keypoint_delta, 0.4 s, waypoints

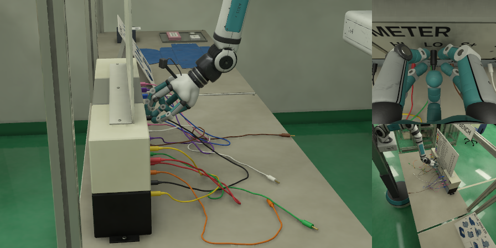R -89 536 1513, -76 64 -9, 44 62 65, 28, tips 0 -24 147, 23 -8 147, 12 17 147, 13 -17 93, -20 -6 147. Base. Camera 716, 0 35 94, 100 0 0

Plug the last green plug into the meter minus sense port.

R534469496509506493502500490i500500500m500501499r500500500l500499500 B500500500
